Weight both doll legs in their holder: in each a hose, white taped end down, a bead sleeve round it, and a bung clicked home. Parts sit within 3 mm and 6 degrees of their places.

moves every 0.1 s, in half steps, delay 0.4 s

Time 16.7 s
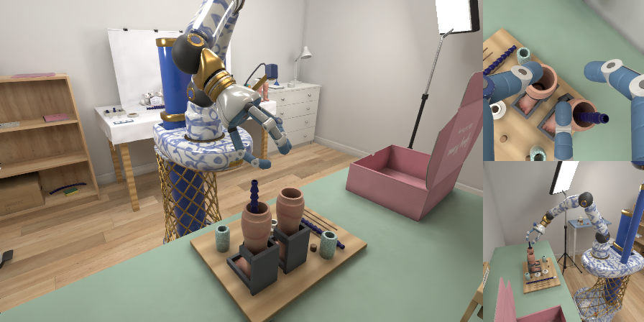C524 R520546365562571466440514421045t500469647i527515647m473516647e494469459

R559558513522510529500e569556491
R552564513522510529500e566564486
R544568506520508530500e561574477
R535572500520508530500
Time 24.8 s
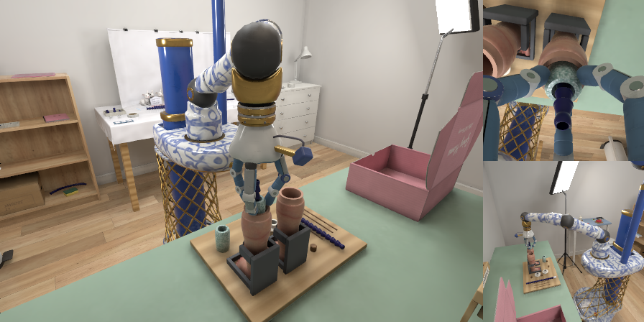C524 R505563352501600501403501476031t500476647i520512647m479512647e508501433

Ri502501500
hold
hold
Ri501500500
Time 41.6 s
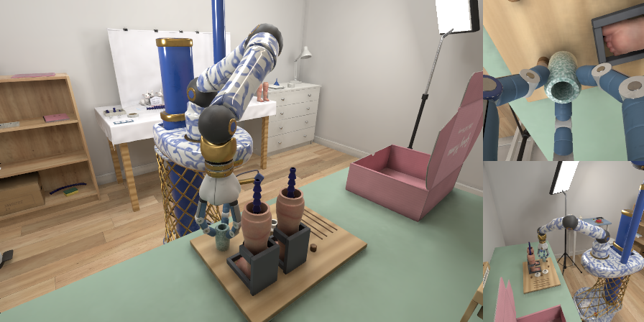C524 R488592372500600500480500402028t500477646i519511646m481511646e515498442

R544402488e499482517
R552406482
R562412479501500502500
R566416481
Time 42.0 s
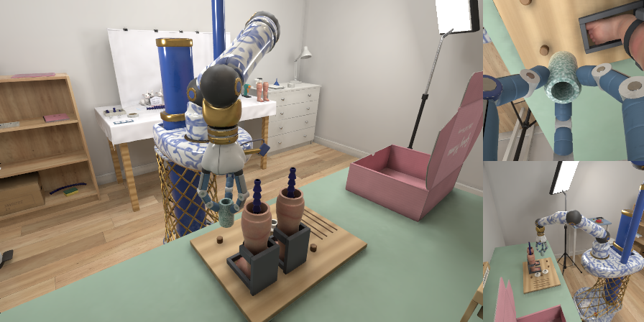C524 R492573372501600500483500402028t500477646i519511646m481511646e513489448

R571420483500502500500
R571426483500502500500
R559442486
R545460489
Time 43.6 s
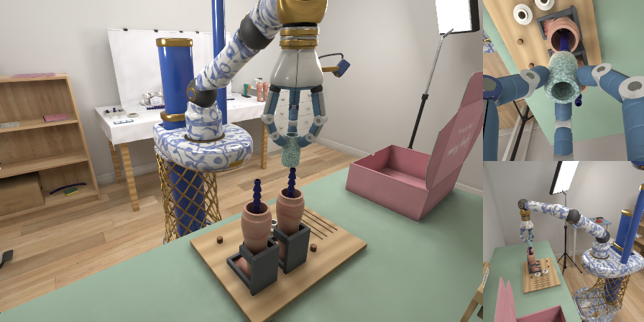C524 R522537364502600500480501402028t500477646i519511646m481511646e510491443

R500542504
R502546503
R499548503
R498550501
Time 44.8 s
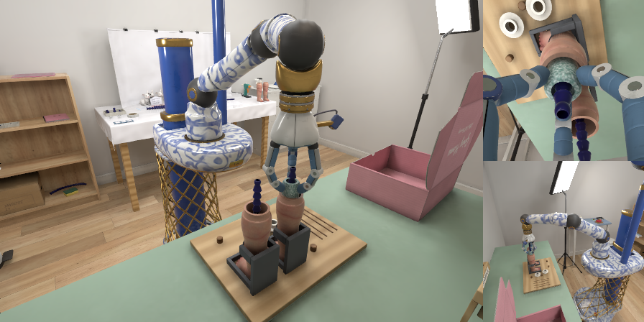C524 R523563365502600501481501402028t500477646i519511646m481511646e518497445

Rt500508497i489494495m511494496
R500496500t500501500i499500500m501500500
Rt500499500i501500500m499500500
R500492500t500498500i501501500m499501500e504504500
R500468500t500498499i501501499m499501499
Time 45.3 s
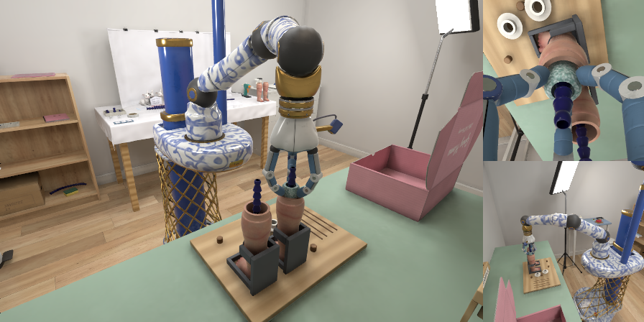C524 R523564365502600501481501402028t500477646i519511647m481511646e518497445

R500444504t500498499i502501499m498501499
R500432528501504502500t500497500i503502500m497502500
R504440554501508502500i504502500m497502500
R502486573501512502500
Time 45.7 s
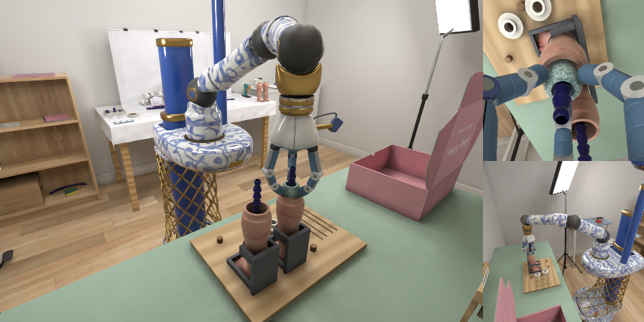C524 R524561365502600500481501402033t500475646i521512647m479512647e518496446

R496536582501516502500e531474582
R491572571499520503500e534494568
R486590555499520503500m499500500e531508544
R485600537501520502500e528520520
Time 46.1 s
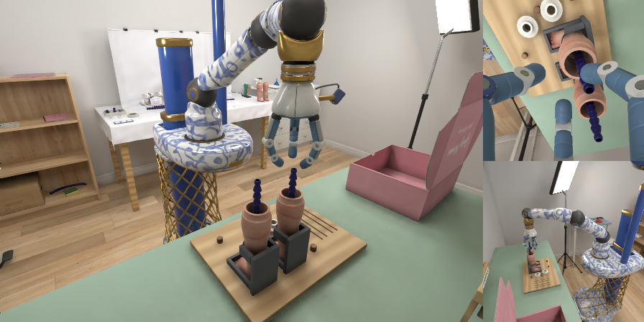C524 R524551375502600500475501403040t500472646i524514646m476514646e519488456

R485604525501520502500e529532506
R488604519501520502500
R491600517499518503500
R494582513499514503500
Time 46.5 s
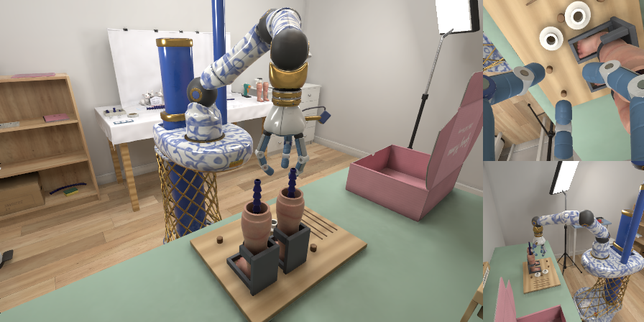C524 R522569387501600500462500408041t500472646i525514646m475514646e526489466

R496560509500510500500
R499532505
hold
hold
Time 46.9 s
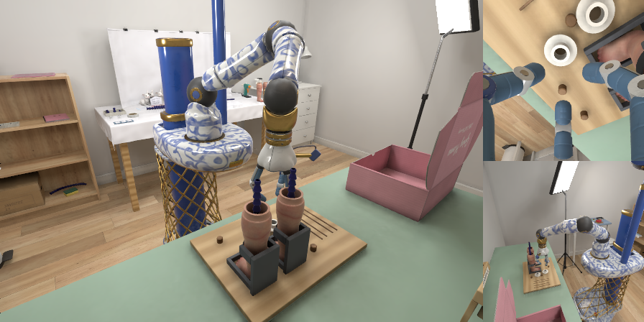C524 R520590391500600500450500413041t500472646i525514646m475514646e531497465

hold
hold
hold
R502514499t500501500i498499500m502499500
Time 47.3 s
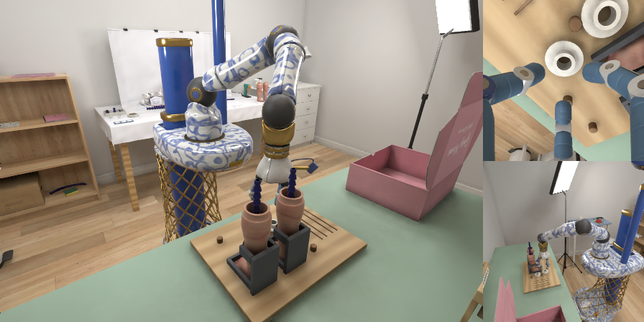C524 R520594391500600500448500414041t500472646i525514646m475514646e531498464

R503530498t500505499i493496498m507496498e510522494
R503538498t500501500i498499500m502499500
R502536499t500499501i501501501m499501501
R500534500i503502501m497502501
R500528500
R500516500
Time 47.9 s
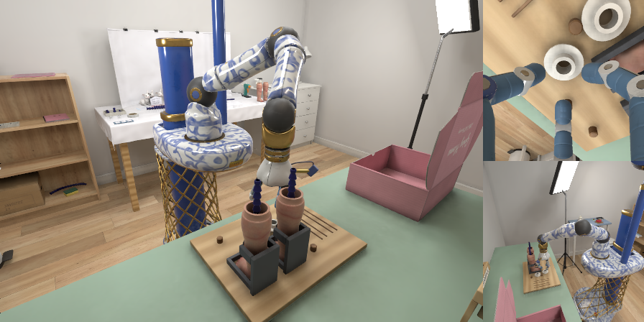C524 R520599391500600500448500414034t500474646i522512646m478512646e533502463

hold
hold
hold
Rt500506500i496497500m504498500
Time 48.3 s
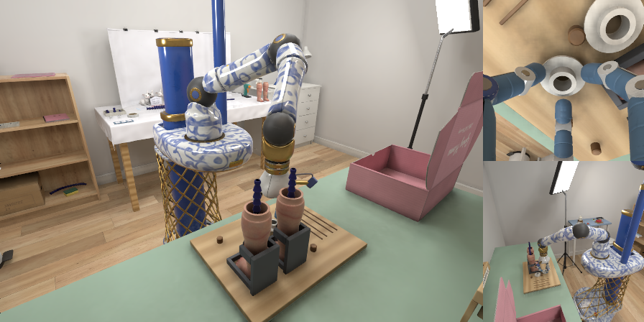C524 R520605391500600500448500414039t500472647i524514647m476514647e533504461

hold
Rt500506500i496497500m504498500
Rt500506500i499500500m502499500
Rt500504498i495497498m505497498
Rt500510495i487493494m512493494
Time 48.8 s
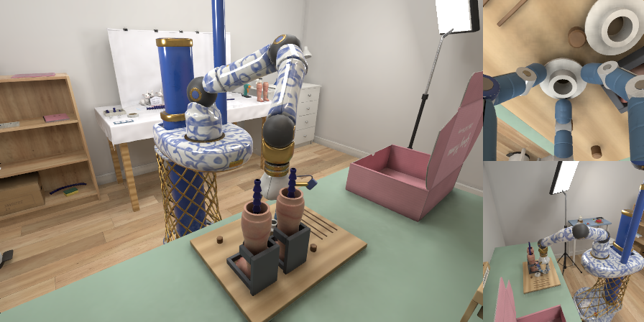C524 R520605391500600500448500414033t500477647i522512647m478513647e533504461

Rt500515492i481489490m519488490
Rt500517492i479488489m520488489
R498488501
R497464499
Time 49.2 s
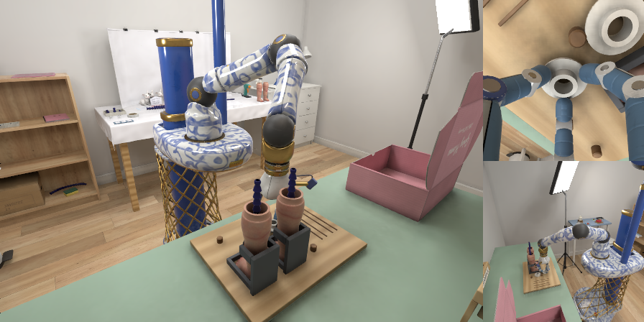C524 R520605391500600500448500414033t500477647i522512647m479513647e533504461

R489436497
R478414495502500499500e483462510
R470404485504500500500
R466404478504500500500
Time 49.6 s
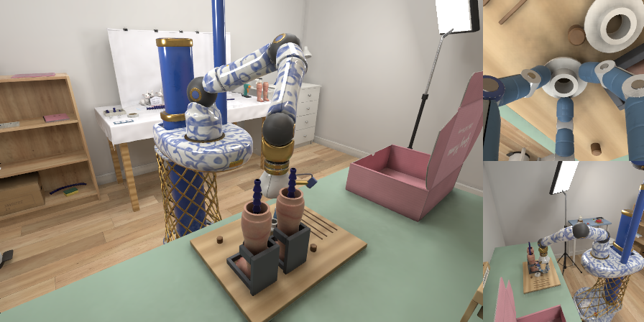C524 R520600391500600500448500414032t500478647i523511647m480514647e532502462

R463406469503502498500
R459410459503502498500
R461414451e467486464
R465414449e469492465
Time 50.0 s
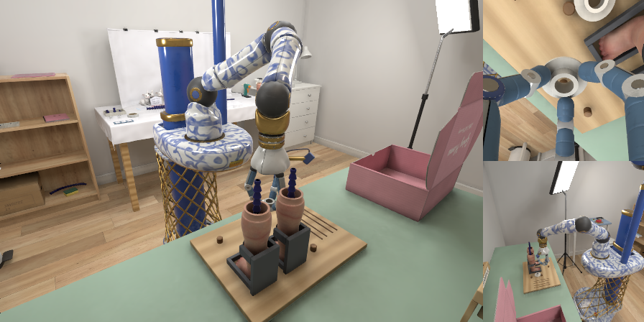C524 R514582388501600502448502415032t500478647i523511647m480514646e527493463

R471416445498498501500e468496459
R474422434
R479434422497498502500
R484446412
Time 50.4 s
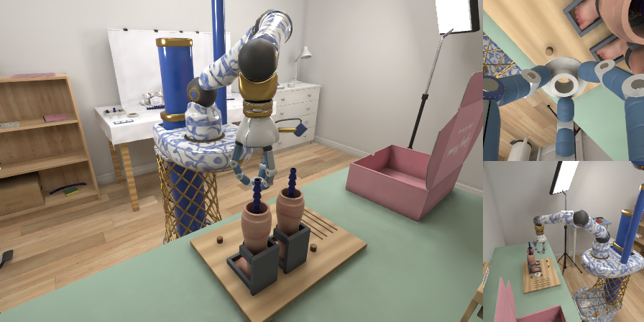C524 R506563379502600503447504415032t500478647i523511647m481514646e519489456

R490462417497500499500
R492478432497500499500
R498488457
R502496480
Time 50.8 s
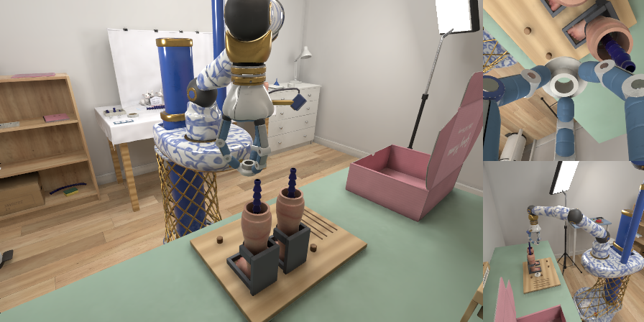C524 R501548363500600502448501415032t500478647i523511647m481514646e510491442

hold
R500502500
hold
R504500500497500499500
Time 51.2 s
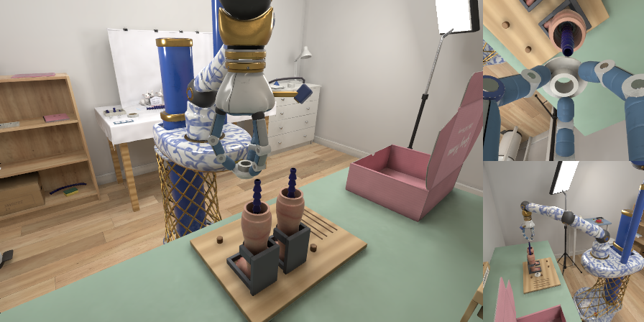C524 R500544353499600501448500415032t500478647i523511647m481514646e503496432

R516500500495500496500
R523502500497500495500
R523504500
R515510498
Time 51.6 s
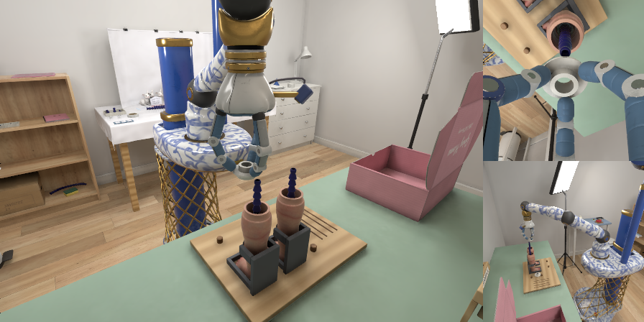C524 R500545353500600500448500415032t500478647i523511647m481514646e503496433

R507518500
R502532499
R500548500e518516503
R500554500e521518504
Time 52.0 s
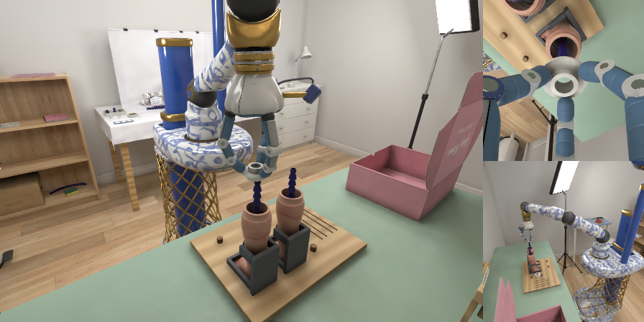C524 R505546353502600498448500415032t500478647i523511647m481514646e505496434

R500550500
R497542499
R498534501
R500526500
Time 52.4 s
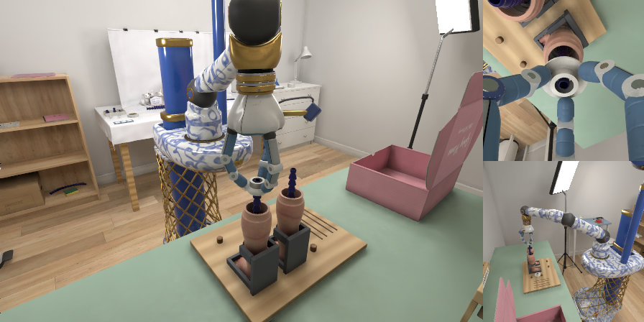C524 R505555352502600498448500414032t500478647i524511647m481514646e508499434

R500524500
R498524501
R500534500
R499536498
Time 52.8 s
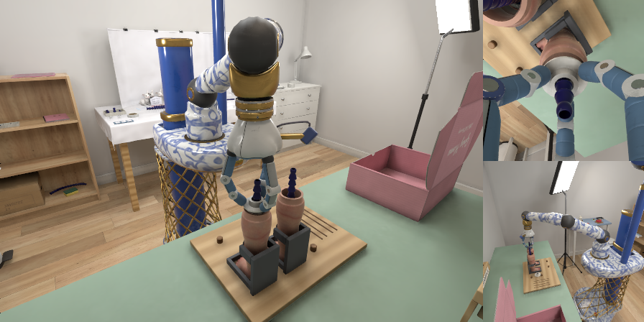C524 R505563352502600498448500414032t500478647i524511647m481514646e510501434

R499536498
hold
R499536498
hold
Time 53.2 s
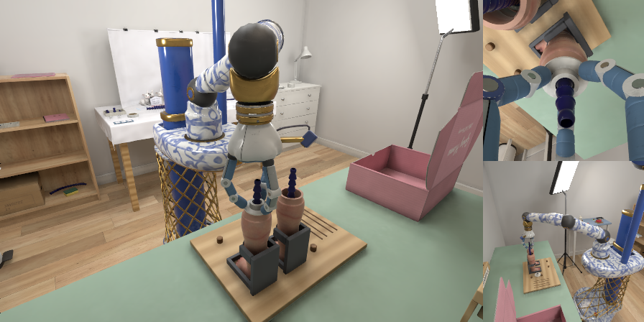C524 R505564353503600497448499414032t500478646i524511647m481514645e510501435

R499528498
R499516498
R499504498
R499496498
R499492498
hold
R498492501
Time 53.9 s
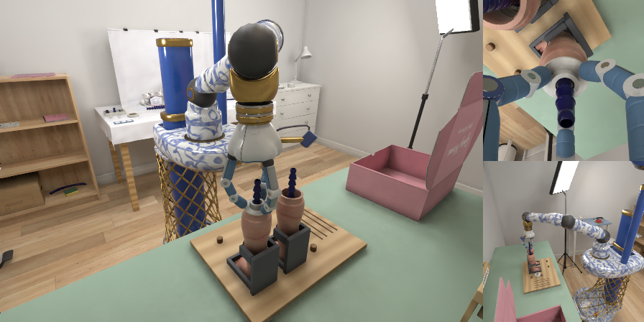C524 R505564352503600498448499414032t500478646i524511647m481514645e510501435

hold
hold
R498494501t500514494i479492490m516489492
R498496501t500506497i488497495m507493496
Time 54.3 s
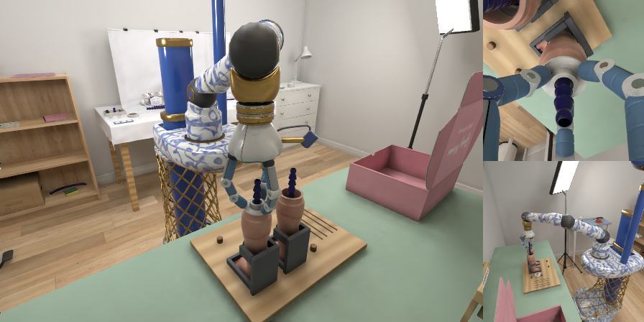C524 R505563352502600498448500414032t500478647i524510647m481514646e510501434

Rt500497499i497502498m498499499
R498490501t500494500i501504500m494501501
R498468501t500493501i502505500m493502501
R504444502t500495501i504503501m495502501e492490502
R515424514499498498500t500498500
R531418528
R551436546497496499500
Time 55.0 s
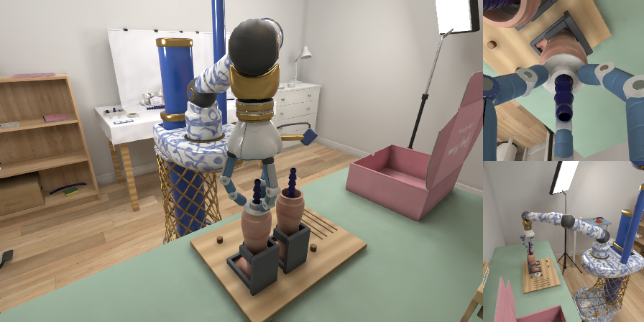C524 R505560352502600498448500414038t500473647i523513647m477514646e509500434

R567468558497496499500
R575504562e548482569
R572532562500498500500e554494566
R565558557e549504559
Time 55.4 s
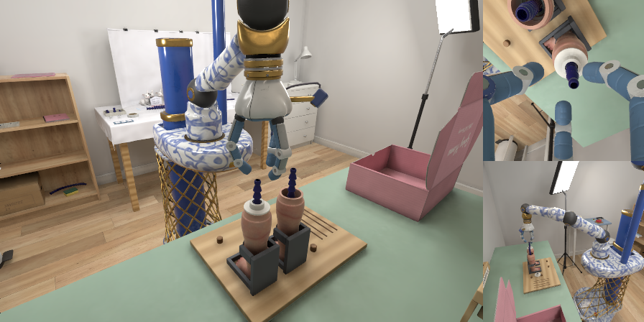C524 R511545358503600497450499414042t500471647i525515647m475514647e510493441

R553572550499500503500
R541584541500502504500
R531592535
R518598526502502503500e534534517
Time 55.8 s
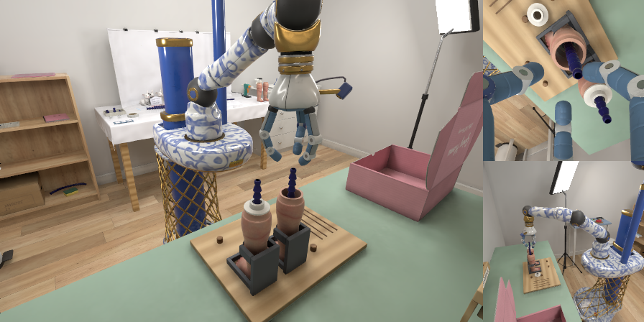C524 R527550371504600496451498413042t500471647i525515647m475514647e521490455

R510602520502504503500e532542506
R504604514502504503500e526542501
R497598511e520542495
R495578508501502502500
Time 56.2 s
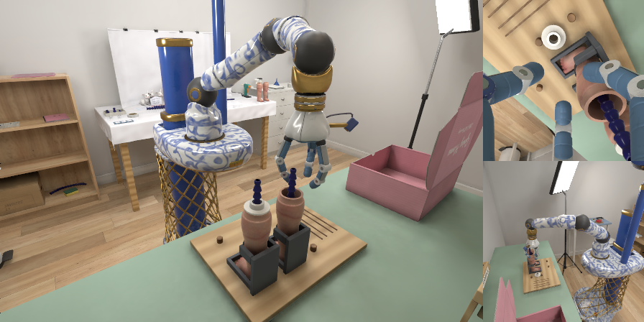C524 R534573379501600496450497414042t500471647i525515647m475514647e528496461

R496556505
R497530502
hold
hold
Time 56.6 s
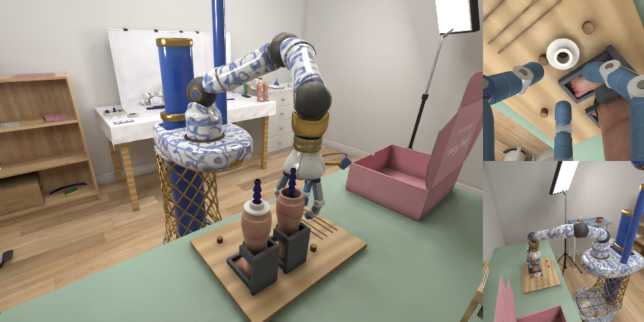C524 R534591381499600497448497414042t500471647i525515647m475514647e533505460

hold
hold
R502514499i499499500
R501528497t500504499i495497498m505497498
R501536497t500502500i499499500m501499500
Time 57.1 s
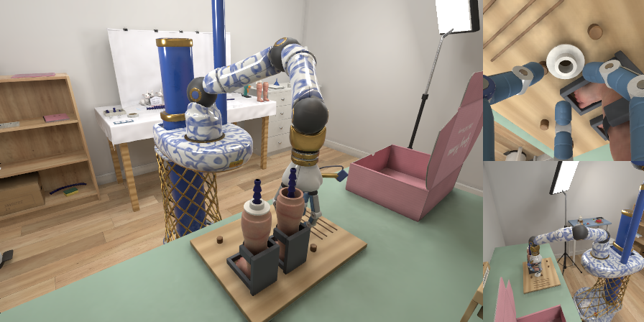C524 R534595381499600497448497414042t500471647i525515647m475514647e534506460

R502536499t500504499i495497498m505497499
R500534500t500499501i502501501m499501501
R497528499
R497514499
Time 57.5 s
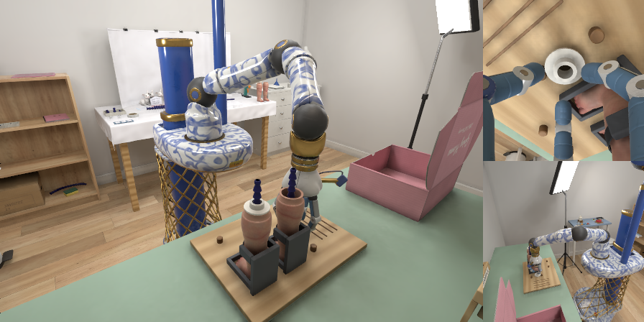C524 R534600381499600498448497414037t500473646i522513646m477513646e534509458

R500504500
hold
hold
Rt500504500i497499500m502499501
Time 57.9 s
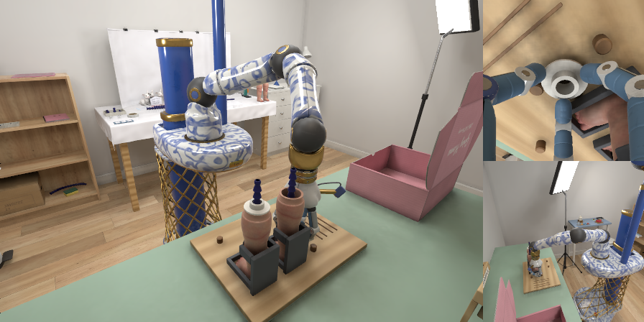C524 R534605380499600497448497414039t500472647i524514647m477513646e534511457

Rt500506500i495497500m504498501
Rt500506500m504498500
Rt500500499i495497500m505497500
Ri499500499m506497499
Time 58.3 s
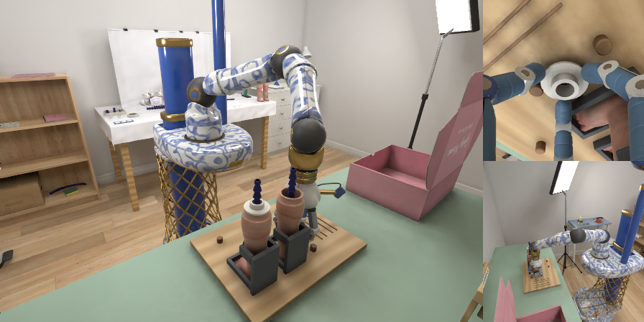C524 R534605380499600497448497414038t500473647i524514647m476514646e534512457

hold
Rt500503500i494497498m503499499
Rt500509498i486493495m509495496
Rt500514494i480489490m516491491
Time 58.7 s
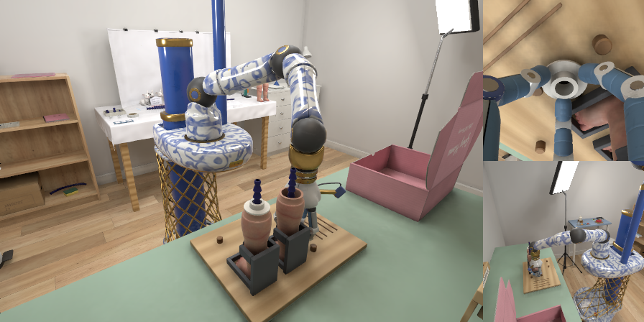C524 R534605380499600497448497414031t500476646i522512648m481511647e534511457

Rt500515493i478487488m518490490
R498498501i478487488
R499476503
R499446503e499478514
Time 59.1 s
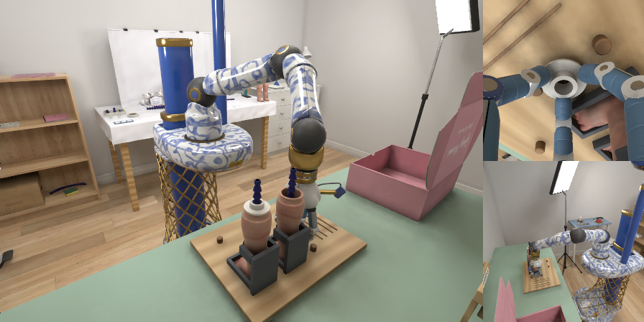C524 R534605380499600497448497414028t500478646i521512647m483510646e534511457

R498416508501500502500t500512495i480489490m513492493
R497400511t500511496i482490492m511493495
R495390510t500512494i480489490m513492493
R491390508t500514494i478488489m515492493e481452519
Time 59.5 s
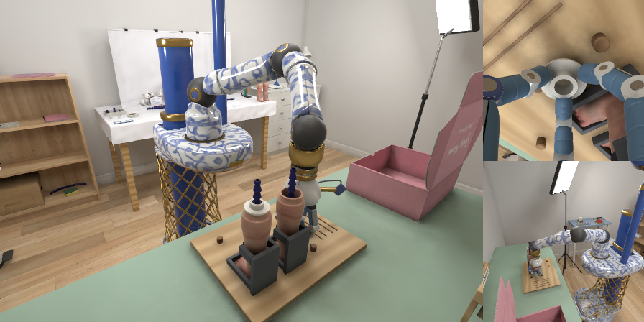C524 R534597381499600497448497414028t500478646i522512647m484510645e534509459

R484392500503500501500t500515493i478488488m516491492e477460509
R477394493e473462498
R465396481503498501500e468466486
R459404471
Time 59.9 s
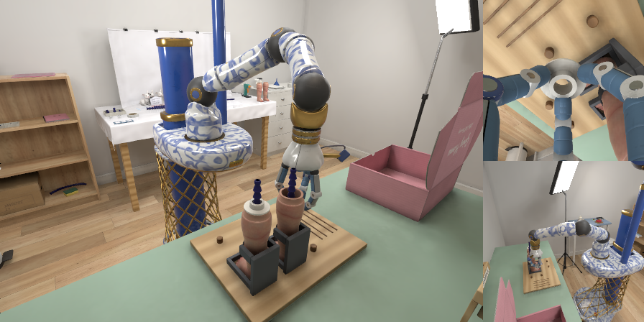C524 R532577383499600497448497415028t500477646i521511648m484509645e531497464

R456414454502500499500
R459428443
R470458439
R486486445499502498500
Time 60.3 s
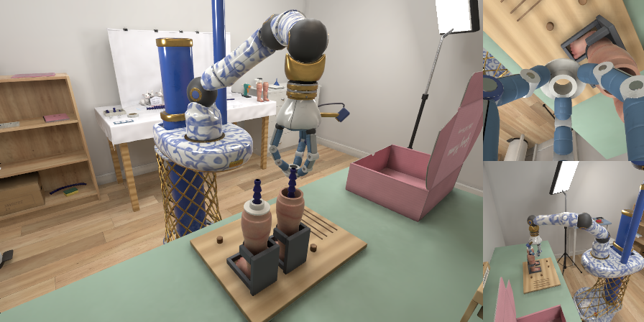C524 R525555380498600499449498414028t500477646i521511648m484509645e524490462

R495500468
R498500489t500513495i480490490m513493494
Rt500511495i482491491m511494495
Ri483491492
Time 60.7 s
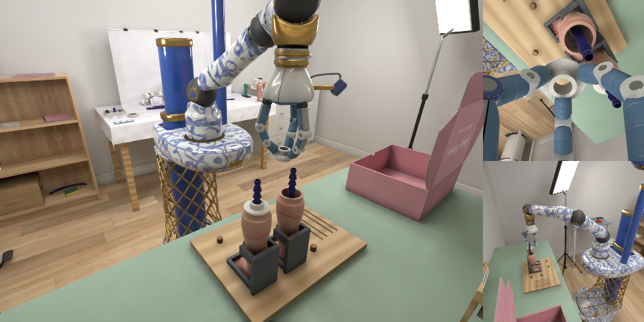C524 R519544368499600499448499415028t500477646i521511648m484509645e516491449

R502502499501500497500
R509502495498500492500t500511496
R516502488496500486500
R520504486
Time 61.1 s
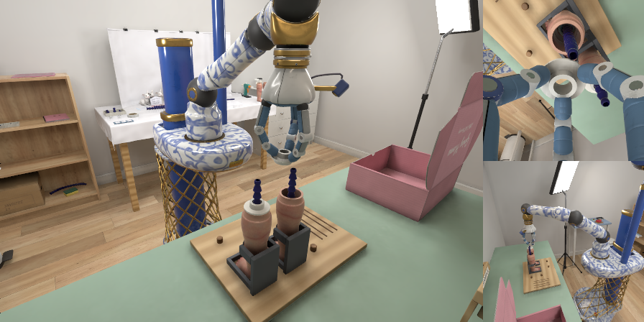C524 R519544366499600499448499415028t500477646i521511648m484509645e516491448

R517506490500500496500
R510514494499500498500
R502524499
R500538504e517512506
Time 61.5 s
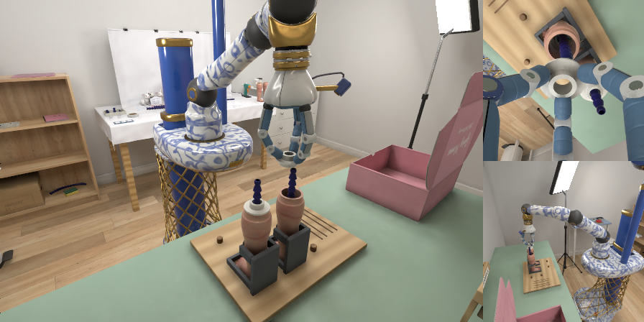C524 R522545364506600497448501415028t500477647i521511648m484509645e514491447

R501550506
R501552506
R500548507
R500538504
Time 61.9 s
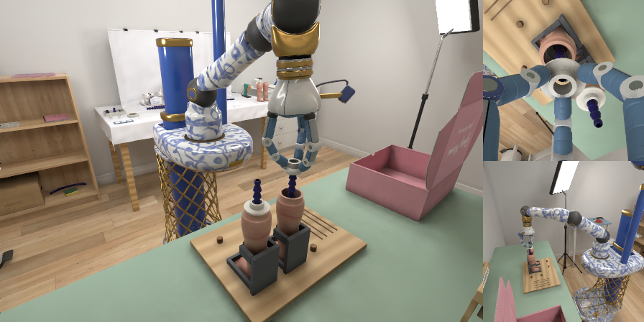C524 R523550364507600497448501415028t500477647i521511648m484509645e516493447

R501530502
R500524500
R500524500
R498528501t500512495i482491491
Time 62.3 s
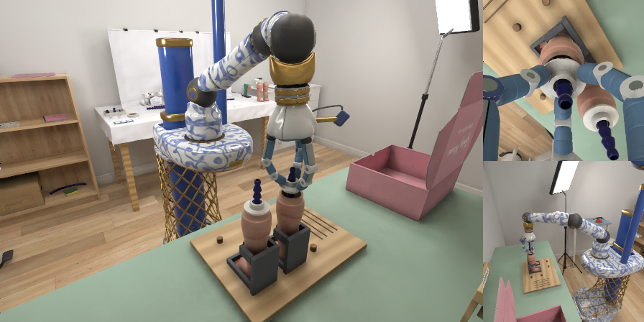C524 R524561365507600497448501415028t500477647i521511648m484509645e519495448

R500536500t500513494i480490490m513493494
R500534500t500515494i478489489m514492494
R500534500t500515493i477488488
Rm514492494
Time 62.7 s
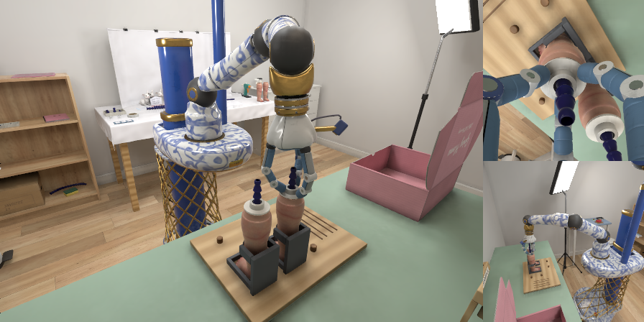C524 R524564365507600496448501415028t500477647i522511648m485509643e520496448

hold
R500532500
R500522500
R500510500
R501500502
R501494502
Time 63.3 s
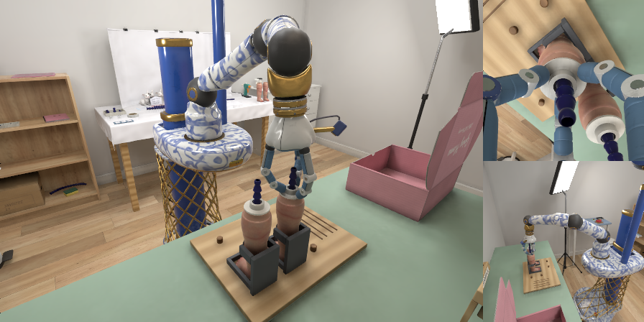C524 R524564365508600496448501415027t500476646i522511647m485508643e520496448

R500492500
hold
hold
R500496500t500513494i480490489m512494494e505504501
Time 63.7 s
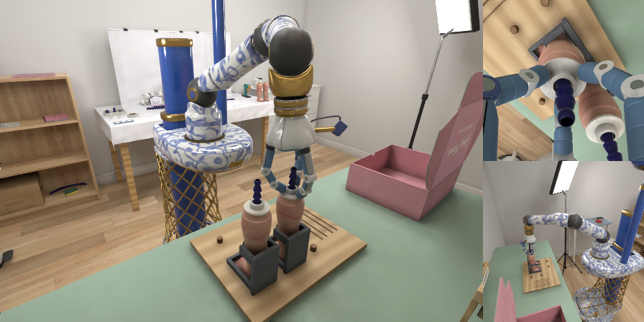C524 R524564365507600497448501415027t500477646i522511647m485508644e519496448

R500498500t500502498i492497495m500500499
Rt500490500i506505498m487508502
R498492501t500486500i511508499m483511502
R499472503t500486501m483510502
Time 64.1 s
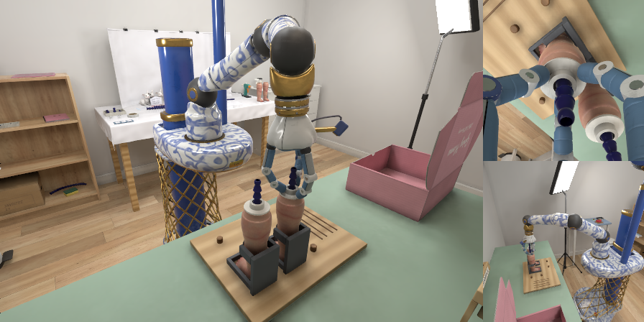C524 R524564365507600497448501415027t500476646i522511648m485508644e520496448

R501446502m490506501
R494424506m496502501
R487414517
R478428546500498500500e495456545
